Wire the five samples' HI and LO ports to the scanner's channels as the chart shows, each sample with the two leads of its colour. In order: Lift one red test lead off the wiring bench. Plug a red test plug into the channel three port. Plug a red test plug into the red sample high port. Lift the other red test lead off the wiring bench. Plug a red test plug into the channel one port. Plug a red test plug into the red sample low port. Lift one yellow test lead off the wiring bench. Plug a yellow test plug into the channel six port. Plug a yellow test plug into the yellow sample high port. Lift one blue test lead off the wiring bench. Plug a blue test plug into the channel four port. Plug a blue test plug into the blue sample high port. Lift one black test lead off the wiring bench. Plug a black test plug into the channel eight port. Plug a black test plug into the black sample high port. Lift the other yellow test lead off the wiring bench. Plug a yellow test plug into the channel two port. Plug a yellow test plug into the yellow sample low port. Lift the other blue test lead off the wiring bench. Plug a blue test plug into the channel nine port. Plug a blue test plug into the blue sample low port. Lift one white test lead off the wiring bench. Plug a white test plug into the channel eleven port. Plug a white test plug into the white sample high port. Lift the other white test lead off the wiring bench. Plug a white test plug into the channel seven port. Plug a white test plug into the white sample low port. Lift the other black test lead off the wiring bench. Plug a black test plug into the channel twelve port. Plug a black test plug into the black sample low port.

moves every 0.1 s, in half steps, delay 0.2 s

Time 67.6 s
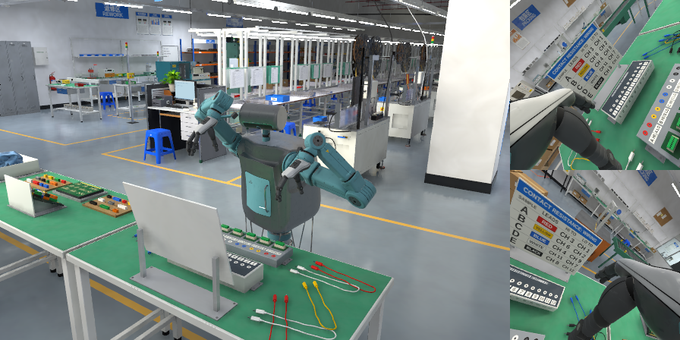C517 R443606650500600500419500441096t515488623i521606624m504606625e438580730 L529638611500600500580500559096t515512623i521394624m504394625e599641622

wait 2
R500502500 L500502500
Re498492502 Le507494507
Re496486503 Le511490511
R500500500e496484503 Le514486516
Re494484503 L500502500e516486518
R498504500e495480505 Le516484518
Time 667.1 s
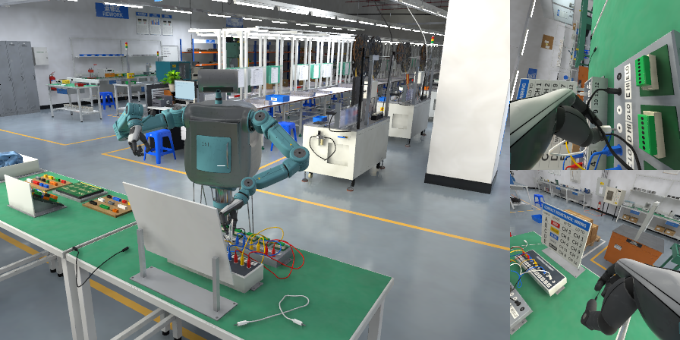C517 R375619680547588496465514408010t517529606i517565607m506543574e328607761 L469694648511582443594510533000t513464625i517443626m507455562e548629708

L502508500
L498508500
L498508500
L500508500
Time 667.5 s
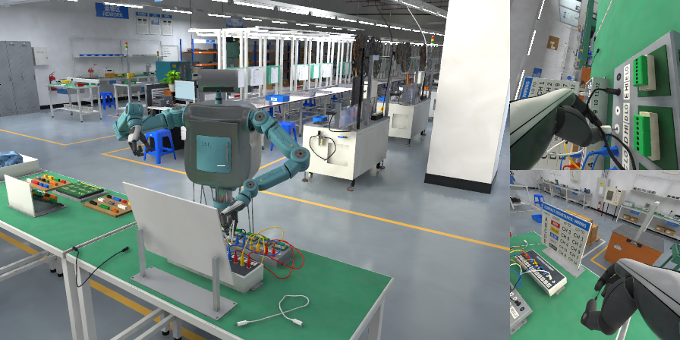C517 R375619680547588496465514408010t517529606i517565607m506543574e328607761 L469695648508582443593514533000t513464625i517443626m507455562e549630710

L500510500
hold
Lt504483495i502517494
L502504500t504481493i503520492
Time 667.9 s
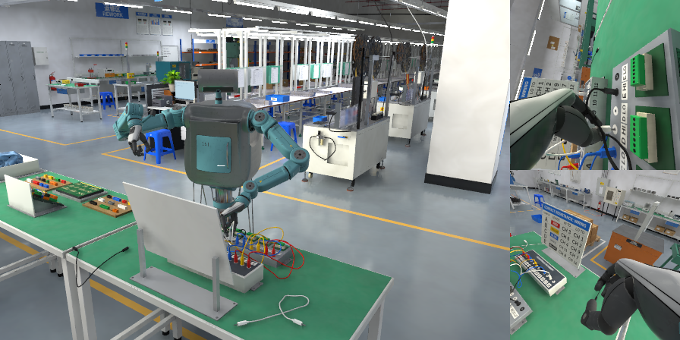C517 R375618681547588496465514408010t517529606i517565607m506543574e328607761 L469697648507582443593514533000t512464625i517443626m507455562e548631710

Lt505478492i504522491
Lt505476490i504525489
Lt505474489i504528487
Lt506472488i506530486
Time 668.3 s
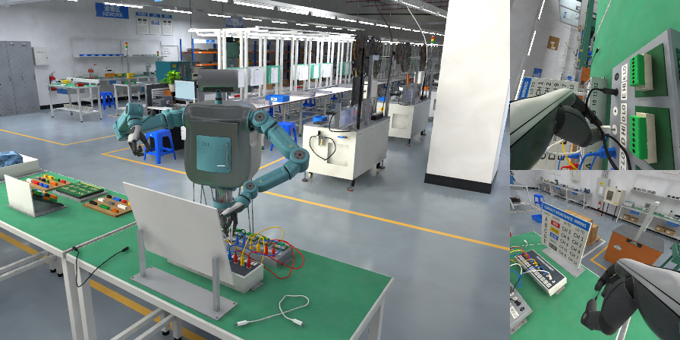C517 R375619681547588496465514408010t517529606i517565607m506543574e328607761 L469697648507582443593514533000t512463625i516443626m507455562e548631710

L502506500500500500500t507466484i506536481
L502510500t507465483i506537480
L504516502t508465482i507537479
L505522505500500500500
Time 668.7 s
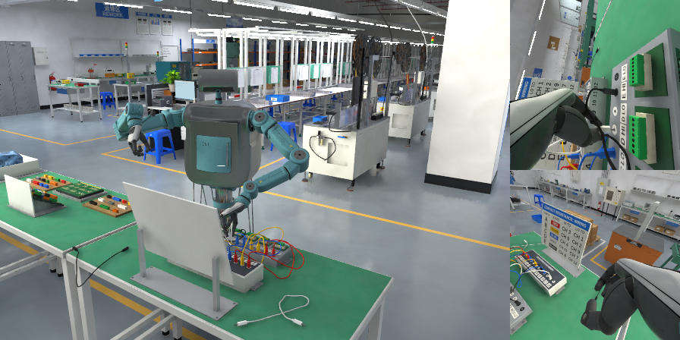C517 R375619681547588496465514408010t517529606i517565607m506543574e328607761 L469697648507582443593515533000t511463624i516443627m507455562e548632710

L509526505
L514530504
L514532504
L516536504
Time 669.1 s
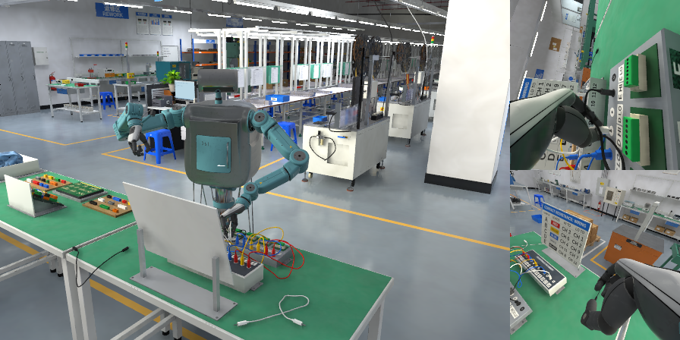C517 R375618681547588496465514408010t517529606i517565607m506543574e328607761 L468699648506581442593516532000t508461623i516443627m507455562e548633711

L516534504
L516530500
L512522497
L507508495
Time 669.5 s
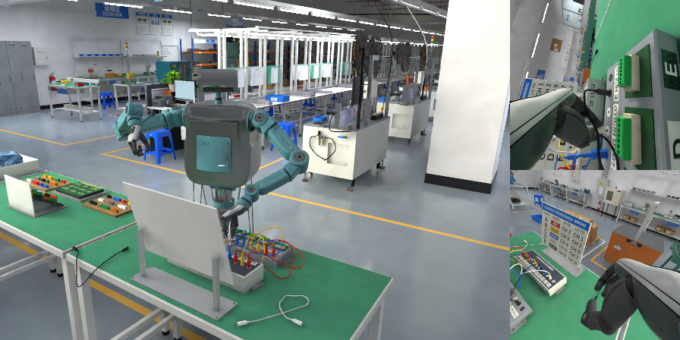C517 R375618681547588496465514408010t517529606i517565607m506543574e328607761 L469700649505581442593517531000t503458621i516443627m507455562e548634712

L505502493
hold
L507504495
hold
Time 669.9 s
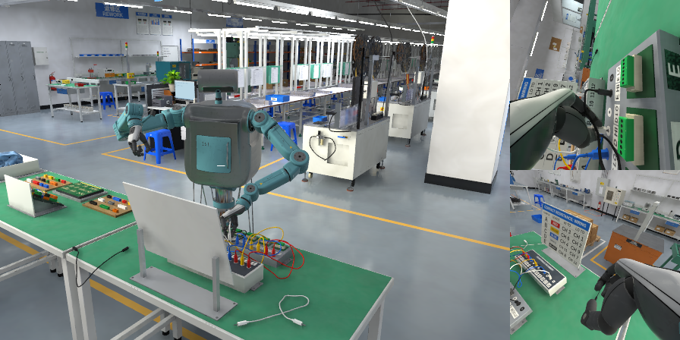C517 R375619681547588496465514408010t517529606i517565607m506543574e328607761 L469700649506582443593516532000t504459622i517443627m507455562e548634712

hold
L500500500500500500500
hold
L500502498
hold
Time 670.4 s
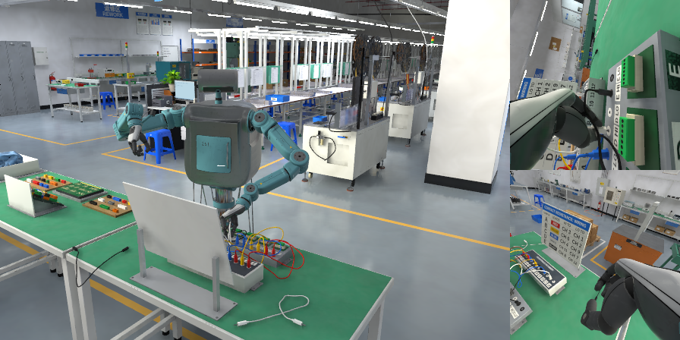C517 R375618681547588496465514408010t517529606i517565607m506543574e328607761 L469700649505582443593516532000t504459622i517444627m507455562e548634712

L500500500500500500500
hold
hold
hold
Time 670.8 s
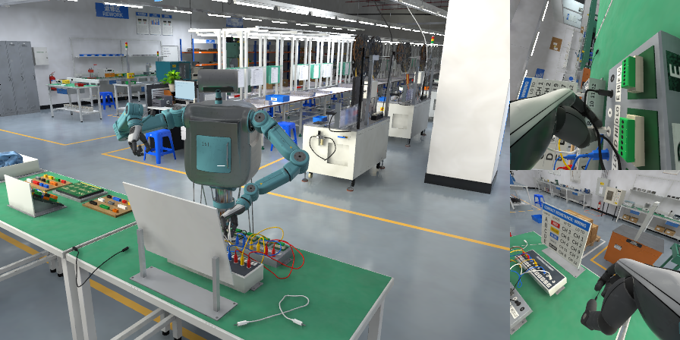C517 R375618680547588496465514408010t517529606i517565607m506543574e328607761 L468700649505582443593517532000t504459622i517444627m507455562e548634712

Lt514470486i506536480
Lt513481493i504525488m499501503
Lt510500500i500504497m499501506
Lt508512502i498491499m500501510
Lt509512501i499488499m500501505
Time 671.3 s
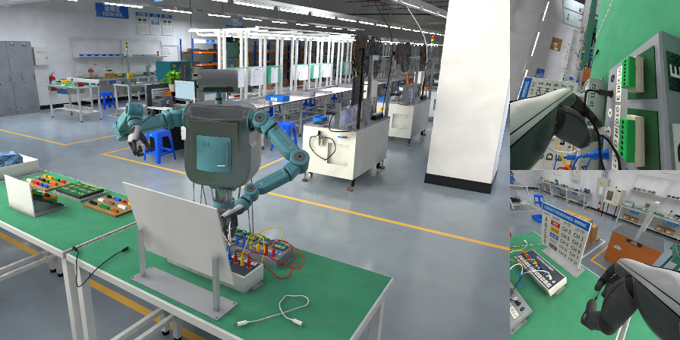C517 R375619680547588496465514408010t517529606i517565607m506543574e328607761 L468700649505582443593517532000t504461622i517444626m506455564e549634712

Lt509511501i498488500m500500502
Lt507508500i499494500m500500502
Lt506505500i500499500
Lt503503500
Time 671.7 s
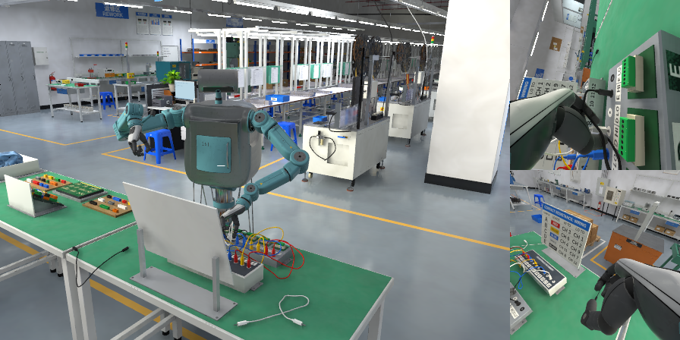C517 R375619680547588496465514408010t517529606i517565607m506543574e328607761 L468700649505582443593517532014t515473624i515433625m506456571e548634712

Li500502500m500500502
Lt499500500
Li500501500
Lt498498501
Lt498501501i500499500
Lt498496499i501505499m500500499
Lt498498500i500499500m499500500
